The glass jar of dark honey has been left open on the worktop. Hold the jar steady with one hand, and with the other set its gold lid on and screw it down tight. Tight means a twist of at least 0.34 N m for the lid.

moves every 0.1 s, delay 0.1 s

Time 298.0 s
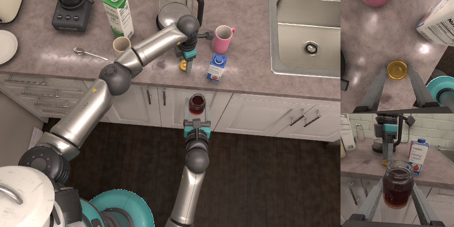C570 R525724343505532595600500494056e500720224 L515735382500600500539500408047e463675338

hold
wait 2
L500494500
L500487499
L500476495
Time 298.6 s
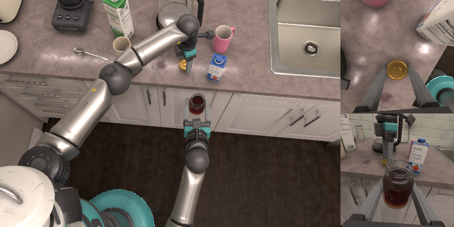C570 R525724343505532595600500494056e500720224 L515731381500600500539500408047e463674338

L501468492500499500500
L502468490500492500500
L502474488500486500500
L502480488500483500500
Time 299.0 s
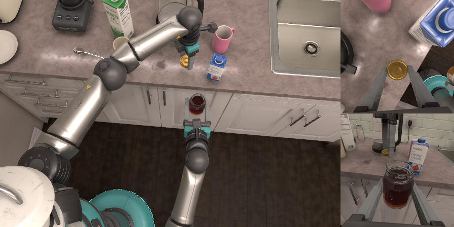C570 R525724343505532595600500494056e500720224 L516718377500600501552500414047e460669340

L502484488499482500500
L503486487499482500500
L503486486500482500500
L502487485500482500500
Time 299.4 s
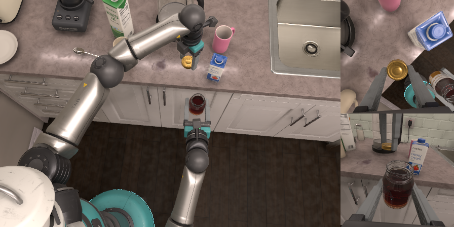C570 R525724343505532595600500494056e500720224 L517713372500600500571500429047e459667340

L503488484499482500500
L503489484499482500500
L503490483500482500500
L503491483500482500500
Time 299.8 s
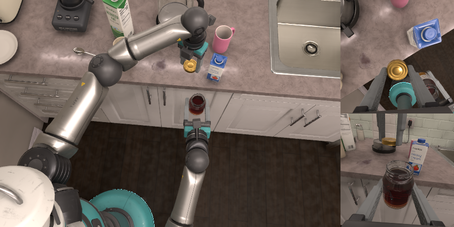C570 R525724343505532595600500494056e500720224 L518707364500600501589500454047e458666341

L504492483499482500500
L504493482499482500500e501494500
L503494481500482500500e498492501
L503495481500482500500
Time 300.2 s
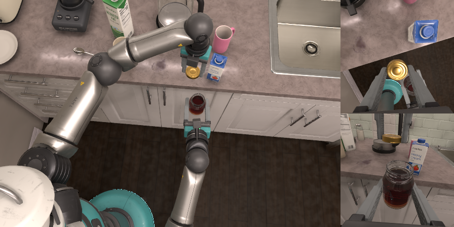C570 R525724343505532595600500494056e500720224 L520704357500600500597500477047e457664341

L504496481499482500500
L504497481499482500500e500495499
L503498481500482500500
L503499481500482500500
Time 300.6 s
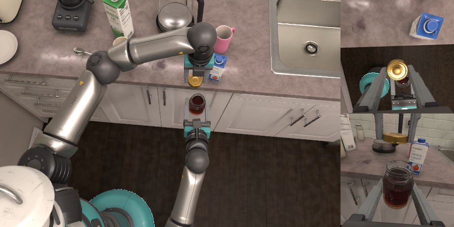C570 R525724343505532595600500494056e500720224 L521703349500600500600500504047e457663341

L505501481499482500500e503497498
L504503481499482500500e500495499
L503505482500482500500
L502508486500484500500
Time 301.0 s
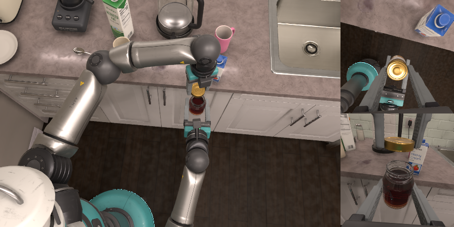C570 R525724343506532595600500494056e500720224 L523704340500600500595500531047e458662340

L502511490500487500500
L501508495500493500500
L501505498500498500500
hold
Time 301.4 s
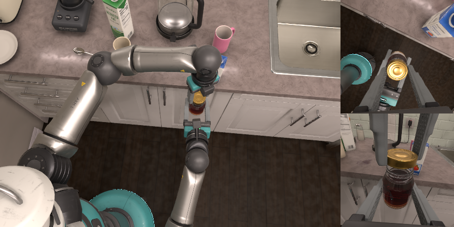C570 R525724343505532595600500494056e500720224 L524708337500600500590500543047e458664340

L500501500
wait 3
L500500500
L500501500
L500504500
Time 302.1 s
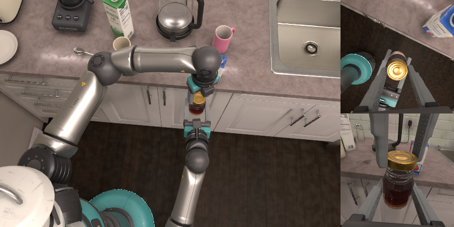C570 R525724343505532595600500494056e500720224 L524708337500600500591500542047e458664340

L499505500
L499505500
L500506500
L500507500
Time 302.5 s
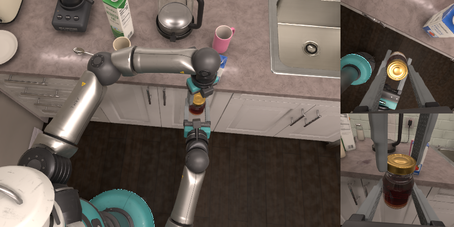C570 R525725343505532594600500494056e500720224 L524710337500600500591500542047e458665341

R500499500500500500500 L500499500
hold
hold
R500501499
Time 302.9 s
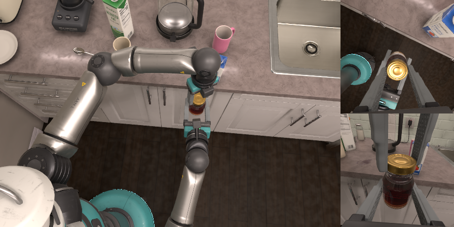C570 R525725343505532595600500494056e500720224 L524710338500600500591500543047e458665340

hold
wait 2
L500500499
hold
L500502499
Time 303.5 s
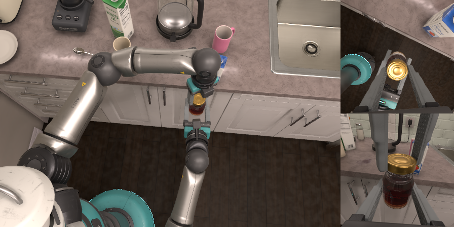C570 R525725343505532594600500494056e500720224 L524710337500600500591500542047e458665340

L500504499
L499505500
R500499500 L499505500
L500504500
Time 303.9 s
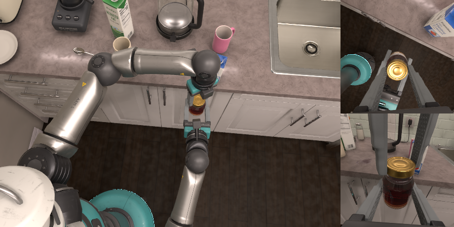C570 R524725343505532594600500494056e500720224 L524712337500600500591500542047e458666341

hold
hold
hold
L500501500500509500500
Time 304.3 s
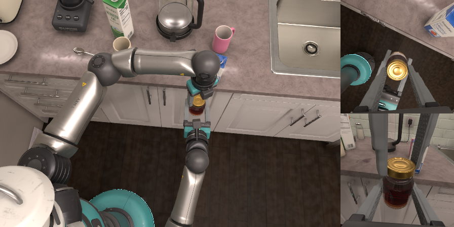C570 R525725343506533594600500494056e500720224 L524713337500600500591500541047e458666341

L500502500500521500500
L500502499500535500500
L499502499501547500500
L499502499501552500500
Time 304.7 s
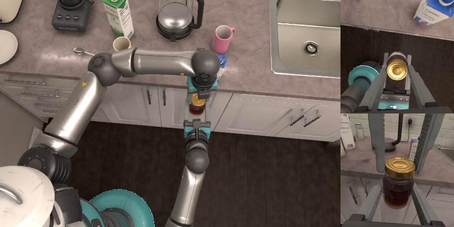C570 R525725343506532594600500494056e500720224 L524712337500600500600500494047e458666341

L500502500500553501500
L500503500500553501500
L500503499500553500500
L499502499501553500500
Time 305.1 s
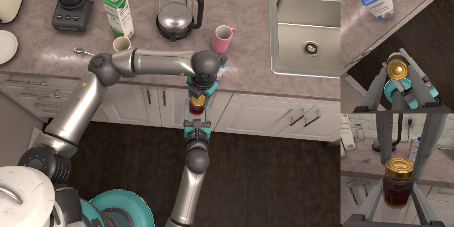C570 R525725343505532594600500494056e500720224 L524713337500600500559500419047e458666341

L500502499501554500500
L500503499501554501500
L500503499501553501500
L500503499501553501500
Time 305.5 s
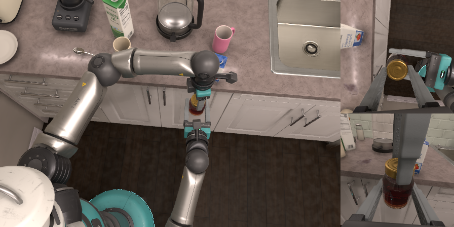C570 R525725343505532595600500494056e500721224 L524713337500600500492500400047e458667341

L500502499500553501500
L500502499501554501500e499498500
L500503499501554500500
L500503499501553500500
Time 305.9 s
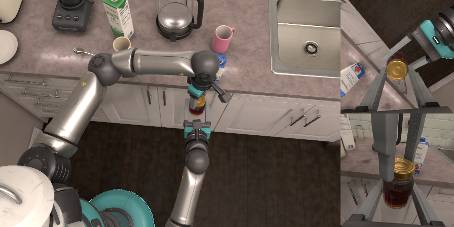C570 R525725343506532595600500494056e500720224 L524713337501600500423500436047e457666341

L500503499501553501500
L500502499501554501500
L500503499501554500500
L500503499501553500500
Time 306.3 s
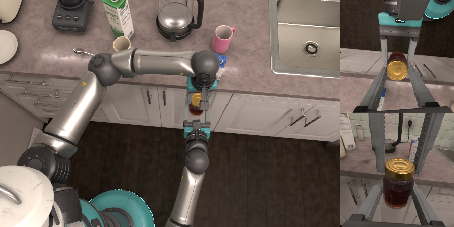C570 R525725343506532595600499494056e500720224 L524713337500600500401500510047e458666341

L500503499501552500500
L500502499501547500500
L500503499501540500500
L500503499500532500500
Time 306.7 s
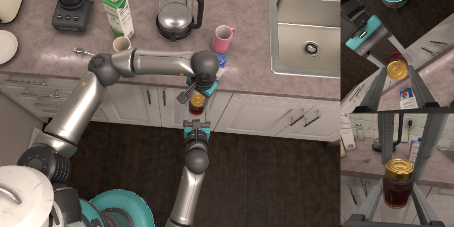C570 R525725343506532595600499494056e500720224 L524713337500600500434500575047e458667341

L500503499500526500500
L500502499500521500500
L499502499500516500500
L499503499500512500500
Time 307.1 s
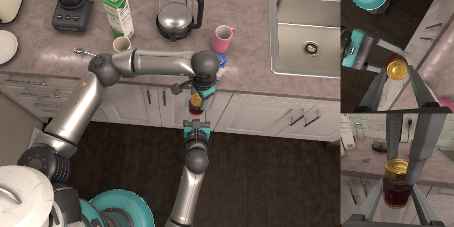C570 R525725343506532594600499494056e500720224 L524713337500600500457500591047e458667341

L500503499500509500500
hold
hold
hold
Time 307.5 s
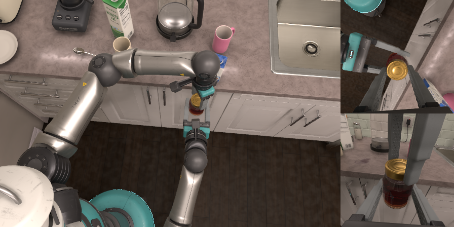C570 R525725343508532594600499492056e499720224 L524713338500600500460500592047e458667341

L499498499500501500500
L499494499500499500500
L500495499
L500497499499500500500
L500498499
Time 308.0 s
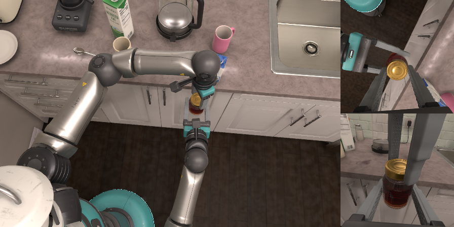C570 R525724343506532595600499494056e500720224 L524712338500600501458499591047e458666341

hold
R500503499500499501525
hold
hold
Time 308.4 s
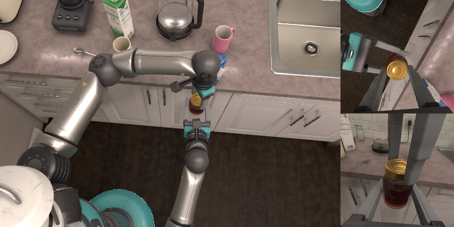C570 R525725343506532595600500494066e500720224 L524712337500600500459500591047e458666341

R499500500500500500500
hold
hold
hold
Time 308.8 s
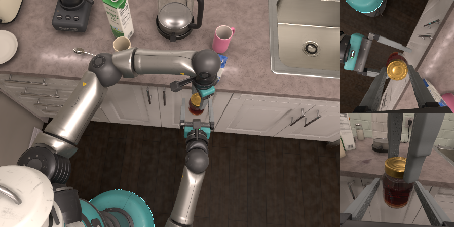C570 R525725343506532595600500494080e500720224 L524712337500600500459500591047e458666341

R500499498 L500498504
R500498495 L500498508
R500497490 L498498515500497500500
R499495487 L495498521500494500500
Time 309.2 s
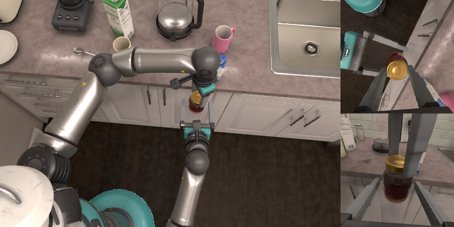C570 R525724341506532595600500494080e501721222 L523711341500600500457500590047e458666341

R499495483 L490496528500491500500
R498494482 L486496532500488500500
R499494483 L481497533500486499500
R499495486 L477499532500486500500
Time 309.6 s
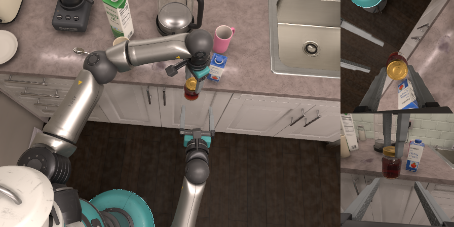C570 R524721333506532594600500494080e501723216 L517710354500600500442500582047e453666343

R499496490 L475499531500486500500
R500498493 L474500530501486500500
L472501528501487500500
L471502527500487500500
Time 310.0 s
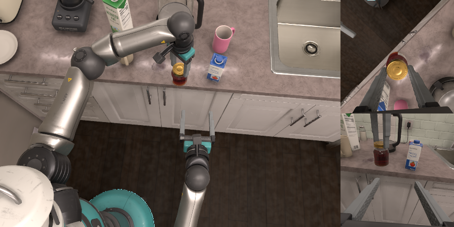C570 R524720330505532595600500494080e502724213 L504711369500600500425500566047e444666346

L473504525500487500500
L477507521500488500500
L484509514500493500500
L490510508500497501500
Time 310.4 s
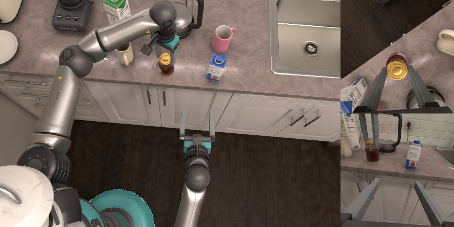C570 R524720330505532595600500494080e502724213 L496714377500600500416500555047e436668348

L496508504
L499505501500500500500
L500503500
hold
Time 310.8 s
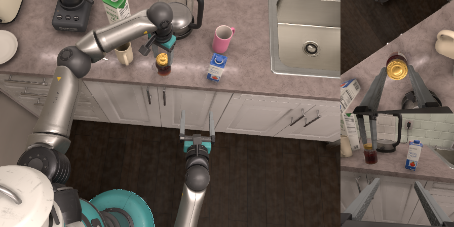C570 R524720330505532595600500494080e502724213 L494717378500600500416500554047e435669348

L500501500
R500500500
hold
hold
